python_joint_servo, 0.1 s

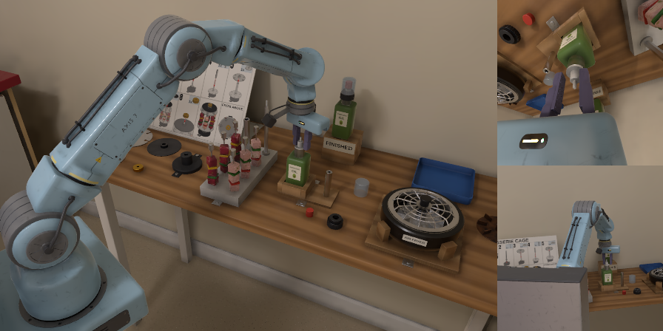R joints 7 44 1 73 -21 74 -28, 673 -73 154, 1 0 -100, -2 100 0, 23. Torso joints 499. Base. Camera -34 -664 701, 55 61 -56, 74 -68 -1
arm.servo_j([0.125, 0.766, 0.011, 1.269, -0.367, 1.293, -0.494])
arm.gripper.move(0.023)
torso.move(0.499)
base.move(0.000, 0.000, 0.000)

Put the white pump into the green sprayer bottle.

arm.servo_j([0.125, 0.762, 0.011, 1.266, -0.369, 1.301, -0.497])
arm.gripper.move(0.049)
